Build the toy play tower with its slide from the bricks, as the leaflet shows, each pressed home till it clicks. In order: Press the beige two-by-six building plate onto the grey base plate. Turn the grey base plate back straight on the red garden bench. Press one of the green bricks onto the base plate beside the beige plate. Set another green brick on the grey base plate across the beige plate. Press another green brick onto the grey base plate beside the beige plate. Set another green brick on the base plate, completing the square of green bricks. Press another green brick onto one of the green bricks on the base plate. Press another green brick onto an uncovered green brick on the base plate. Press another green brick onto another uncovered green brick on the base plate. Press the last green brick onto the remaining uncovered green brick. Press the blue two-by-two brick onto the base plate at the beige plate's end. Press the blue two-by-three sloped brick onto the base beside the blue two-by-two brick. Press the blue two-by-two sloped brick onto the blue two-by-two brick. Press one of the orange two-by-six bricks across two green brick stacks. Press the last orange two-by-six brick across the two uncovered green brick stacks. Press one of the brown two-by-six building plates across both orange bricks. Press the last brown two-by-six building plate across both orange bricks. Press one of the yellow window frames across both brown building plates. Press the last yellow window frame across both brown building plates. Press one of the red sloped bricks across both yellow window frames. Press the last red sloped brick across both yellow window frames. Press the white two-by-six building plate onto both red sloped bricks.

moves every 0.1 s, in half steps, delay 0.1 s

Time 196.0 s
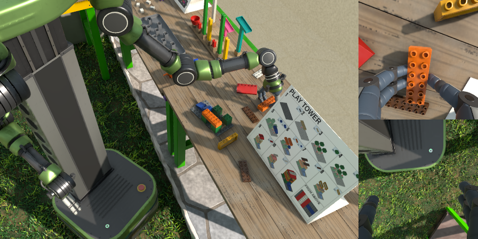C551 R376828405500600500581500441126t500425646i512574647m488574647e330730440 L597781505504600503558500419025t500520644i512478646m488478646e500731503

L497468503524558480500
L498460505529572476500
L497458508530580473500
L498462510531584475500
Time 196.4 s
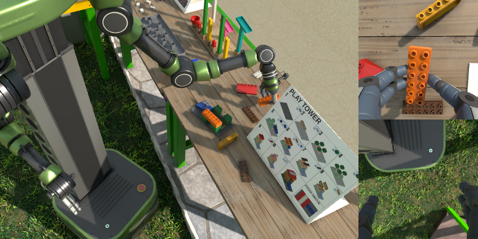C551 R376828405500600500581500441126t500425646i512574647m488574647e330730440 L598775506521597514521509403025t500520644i512478646m488478646e498733502

L499468512531586475500
L500474511531588475500
L500480511528588474500
L499488507525588473500
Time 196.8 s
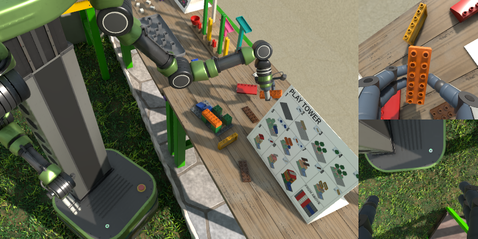C551 R376828405500600500581500441126t500425646i512574647m488574647e330730440 L599770508545589513471528409025t500520644i512478646m488478646e496734503

L498492505524588471500t500473488i500526489m500526489
L497496503524588470500
L496496502525588469500
L492498501527586468500
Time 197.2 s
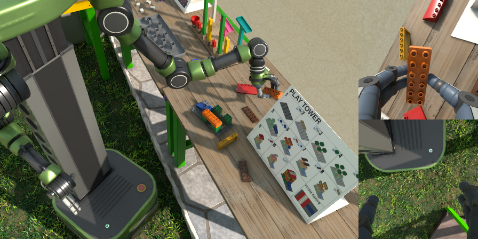C551 R376828405500600500581500441126t500425646i512574647m488574647e330730440 L599769509563577495435549441025t500520644i512478646m488478646e493736504

L488496499530586469500
L486494498534586474500
L481492497538586476500
R499500498 L476492495540586482500
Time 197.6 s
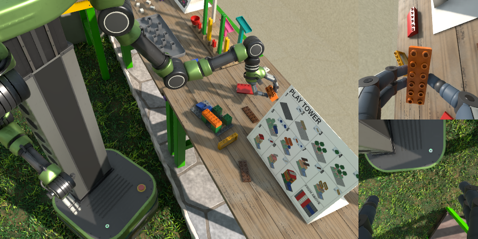C551 R376828405500600500581500441126t500425646i512574647m488574647e330730440 L597768509568569474427568492025t500520644i512478646m488478646e490737505

L471492493540586486500
L465492491539586489500
L460492489540586491500
L455490487538588492500
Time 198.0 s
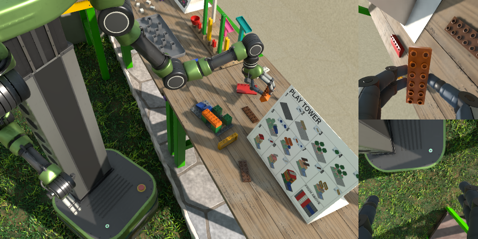C551 R376828405500600500581500441126t500425646i512574647m488574647e331730441 L591768507554572457443569545025t500520644i512478646m488478646e490738504

L450486485538588492500
L444482483537588494500
L437480482538588496500
L430476481539588500500
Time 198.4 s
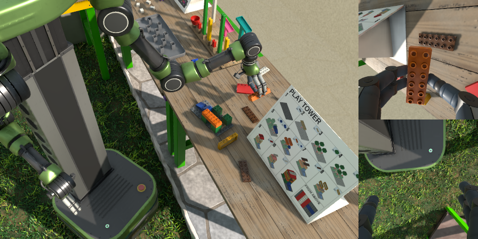C551 R376828405500600500581500441126t500425646i512574647m488574647e331730441 L581765505532581451482556581025t500520644i512478646m488478646e487740502

L423476480541588503500
L416480474543586507500
L409488469546584510500
L403504456547584507500
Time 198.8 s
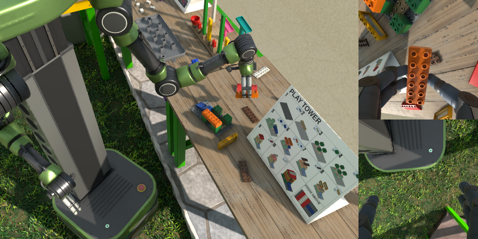C551 R376828405500600500581500441126t500425646i512574647m488574647e331730441 L566762501505593465529532590025t500520644i512478646m488478646e481743497

L401518446546582504500
L411528444539574498500
L425528451531564495500
L443524462522548495500
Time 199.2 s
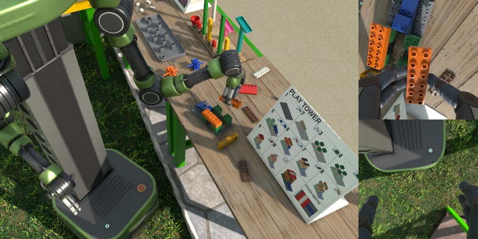C551 R376828405500600500581500441126t500425646i512574647m488574647e331730441 L549766492495599491569510572025t500520644i512478646m488478646e464749491

L459518472514534496500
L477510484507518497500
hold
hold
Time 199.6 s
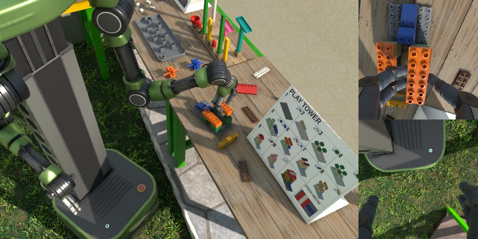C551 R376828405500600500581500441126t500425646i512574647m488574647e331730441 L544769489497600498579504561025t500520644i512478646m488478646e456750491

hold
L498500501498500501500
hold
L500508500t500474489
L502526499
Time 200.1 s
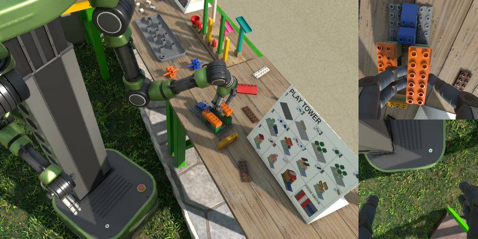C551 R376828405500600500581500441126t500425646i512574647m488574647e331730441 L544769489496600497579505561025t500520644i512478646m488478646e456750491

L502536499
L500530500
L500516500
L500508500
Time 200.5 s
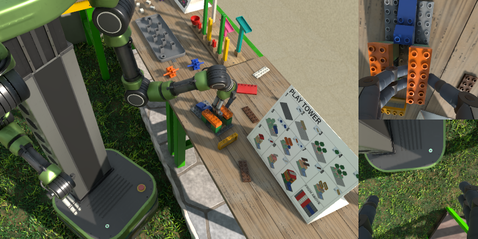C551 R376828405500600500581500441126t500425646i512574647m488574647e331730441 L545775489496600497579505561025t500521644i512478646m488478646e454751492

L499506498
L499506498
L497508499
L497514499
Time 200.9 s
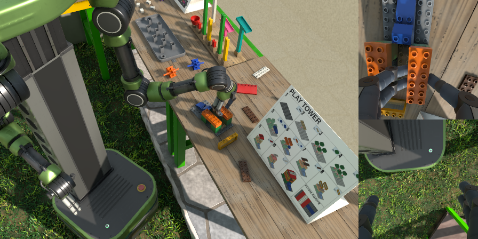C551 R376828405500600500581500441126t500425646i512574647m488574647e331730441 L545775489497600497579504561025t500521644i512479646m488479646e453751492

L497520499
L497526499
L497530499
L497534499t500471485i500523491m500523491
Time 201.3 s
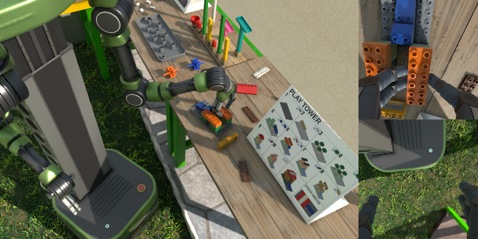C551 R376828405500600500581500441126t500425646i512574647m488574647e331730441 L545776489498600497579504561025t500521644i512479646m488479646e453751492

L496532500
hold
L498524501
L498510501
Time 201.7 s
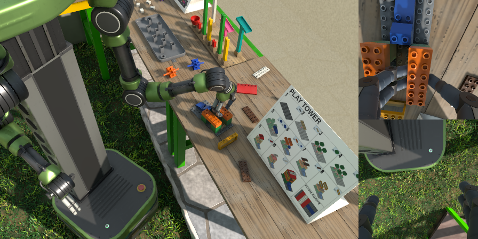C551 R376828405500600500581500441126t500425646i512574647m488574647e331730441 L545777489498600497579504561025t500520643i512478645m488479645e453751492

L498504501
hold
hold
hold
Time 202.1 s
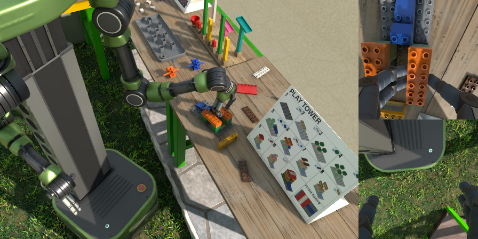C551 R376828405500600500581500441126t500425646i512574647m488574647e331730441 L545777489497600497579504561025t500520643i512478646m488478646e453751492

L497502499t500485495i500513497m500513497
L497500499t500499500i500501500m500501500
L497496499t500501500i500499500m500499500
L497492499t500502500i500497500m500497500
L498478501t500503500i500497500m500497500
L500462500499500498500i500497500m500497500
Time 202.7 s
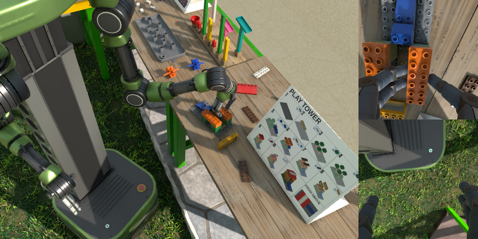C551 R376828405500600500581500441126t500425646i512574647m488574647e331730441 L544776488496600497579505561031t500523644i512476646m488476646e453751492

L500448500
L498442501t500503501i500498500m500498500
L498456501t500503501i500498500m500498500
Lt500504501
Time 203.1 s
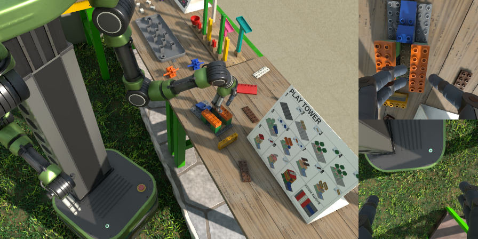C551 R376828405500600500581500441126t500425646i512574647m488574647e331730441 L544767489497600497579504561036t500526644i512473646m488473646e457750491

hold
Li500499500m500499500
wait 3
L500500500
L500502500
hold
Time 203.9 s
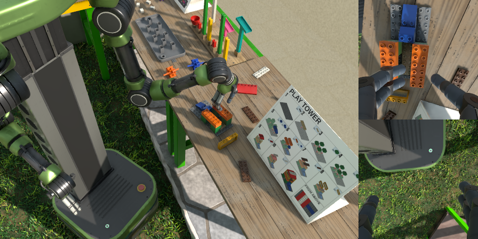C551 R376828405500600500581500441126t500425646i512574647m488574647e331730441 L544765489497600497579504561041t500529645i512471646m488471646e457750491

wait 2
Lt500501500
Lt500507502i500493502m500493502
Lt500521504i500479504m500479504
Lt500536502i500467502m500469502
